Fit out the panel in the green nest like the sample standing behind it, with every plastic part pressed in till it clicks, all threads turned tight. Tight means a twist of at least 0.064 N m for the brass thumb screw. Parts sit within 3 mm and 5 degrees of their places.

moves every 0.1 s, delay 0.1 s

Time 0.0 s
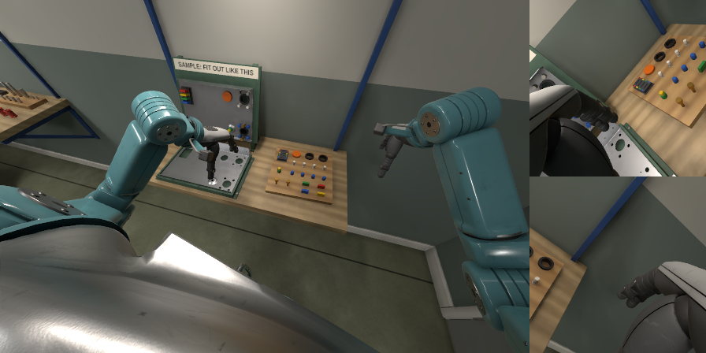C551 R581588335500600500545500589096t515488623i521606624m504606625e591579255 L469594337500600500455500411096t515512623i521394624m504394625e407593294 E527551

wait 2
R502503498500500501500
R505507495499500504500
R508511492498499506500e501510491
R510516489498499508500e500514488
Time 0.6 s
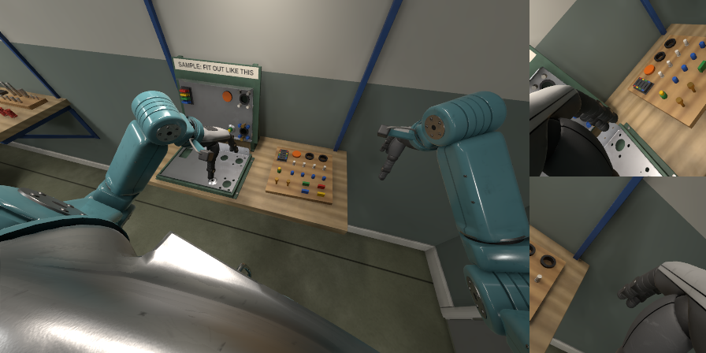C551 R582590334496600499545502589096t515488623i521606624m504606625e592580254 L469594337500600500455500411096t515512623i521394624m504394625e407593294 E527551

R513520486498499510500e501517483
R518524481497500512500e502519479
R522527476498500513500e501521474
R525529471499501514500e501522470
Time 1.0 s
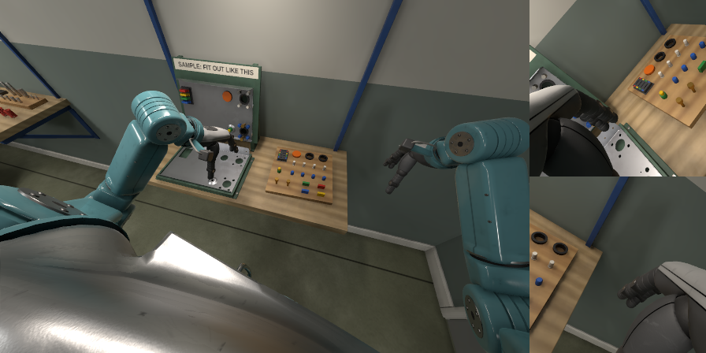C551 R588599326480598495543513590096t515488623i521606624m504606625e592587247 L469593337500600500455500411096t515512623i521394624m504394625e407593294 E527551

R529530466500502514500e501522465
R532531460501502514500e500522461
R535531454502503513500e499521457
R538529448503505511500e498519453
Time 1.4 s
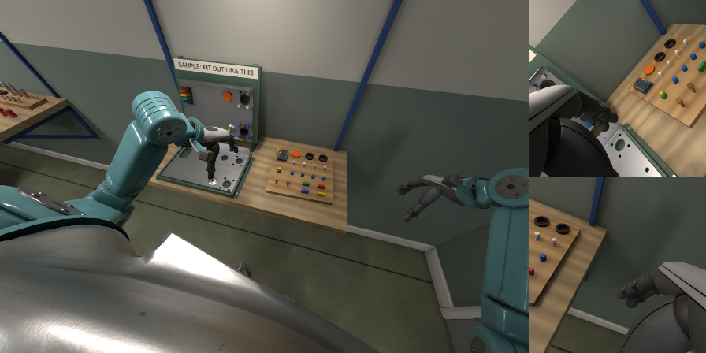C551 R602614308458591498541521589096t515488623i521606624m504606625e592599227 L469594337500600499455499411096t515512623i521394624m504394625e407593294 E527551

R541526441503506509500e498515450
R543523435504507506500e497511447
R543518430505508503500e495507445
R542513425505507499500e494503444
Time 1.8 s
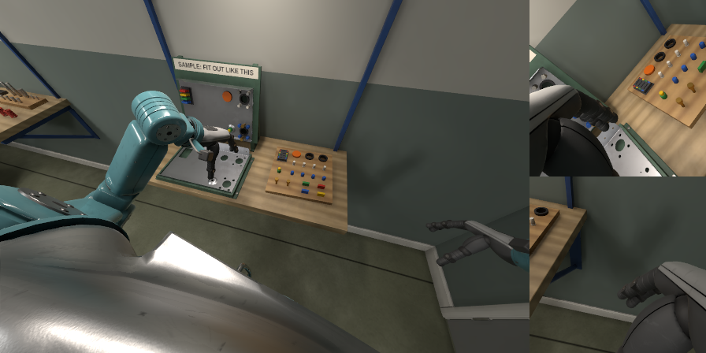C551 R618623285450586507547520586096t515488623i521606624m504606625e592603210 L469594337500600499455500411096t515512623i521394624m504394625e407593294 E527551

R541508421504506496500e494498443
R537503420502504492500e494492444
R532499423501502489500e494487446
R527496429499499487500e494484450
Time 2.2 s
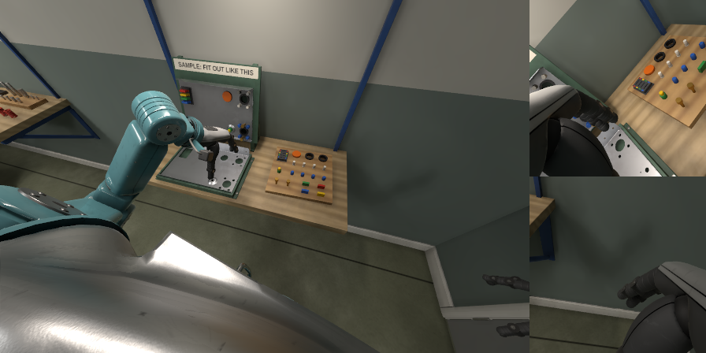C551 R636625248460590516555509583096t515488623i521606624m504606625e588601180 L469594337500600500455500411096t515512623i521394624m504394625e407593294 E527551

R522494435497497487500e494481455
R518492442496495486500e495479459
R515490449496493486500e495478464
R514488456495493487500e496478469
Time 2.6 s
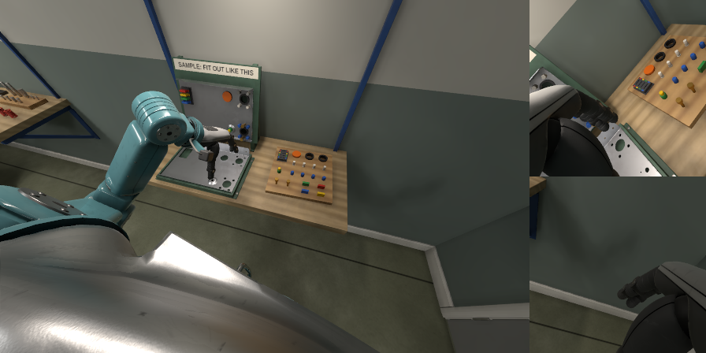C551 R645622222479597510550502586096t515488623i521606624m504606625e585593162 L469594337500600499455499411096t515512623i521394624m504394625e407593294 E527551

R512487462495493488500e497479474
R510487469496494490500e498481478
R509488476496495491500e499482482
R507489481496495493500e499486487
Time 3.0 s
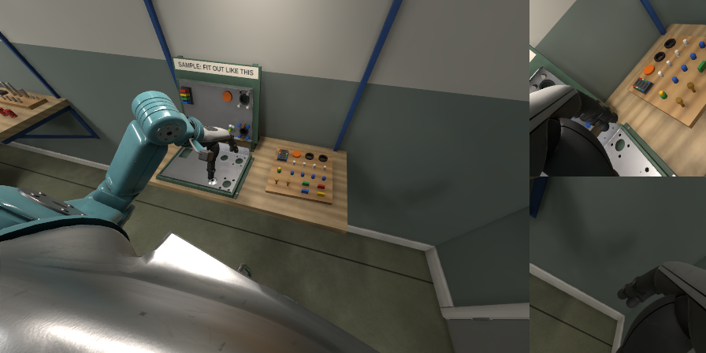C551 R650617208492600504543500590096t515488623i521606624m504606625e584586154 L469594337500600499455499411096t515512623i521394624m504394625e407593294 E527551

R505491486497496494500e499489491
R503494491498497496500e499493494
R502497496e500496497
Re501498499
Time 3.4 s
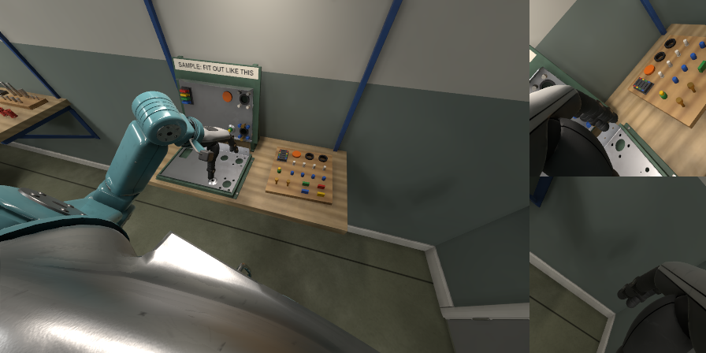C551 R652614203500600500538500592096t515488623i521606624m504606625e584581149 L469594337500600500455500411096t515512623i521394624m504394625e407593294 E527551

hold
hold
B501501502
B503505508
B507512519
